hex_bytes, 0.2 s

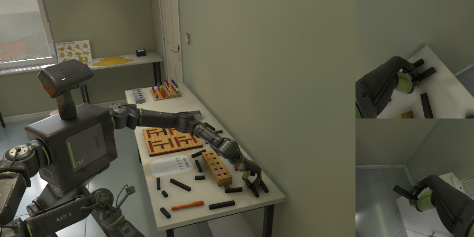R -169 746 609, 1 100 -1, 81 -1 -58, 10, tips 14 34 124, 24 58 125, 6 59 126, -10 42 56, -22 42 51. L 268 811 1013, 1 100 1, -98 1 -21, 10, tips 15 -33 124, 24 -58 126, 6 -58 125, -10 -40 59, -21 -40 54. Base. Camera 832, -3 42 91, 100 7 0

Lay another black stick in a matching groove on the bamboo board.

9508097FE74D7D1800FFF8008008008008008008008008008008008008008008007F57FB736800800800FFF800800800800800800800800800800800800800800800800800800
